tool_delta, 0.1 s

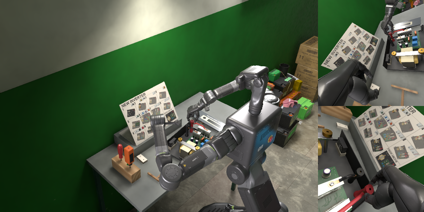R 224 1265 1620, 0 100 0, -99 0 11, 10, tips 15 29 124, 15 64 126, 7 45 63, -10 43 56, -22 42 51. L 4 1103 1267, 0 100 0, 0 0 -100, 19, tips 15 -23 124, 15 -71 125, 6 -43 74, -10 -40 66, -22 -39 59. Base. Camera 1375, 0 57 82, 100 1 0

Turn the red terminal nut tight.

R501501501500500496490t500502500i500497500m500500500r500500500l501499500 L501500500500500500501t500500500i500500500m500499500r500500500l500500501 B500500500
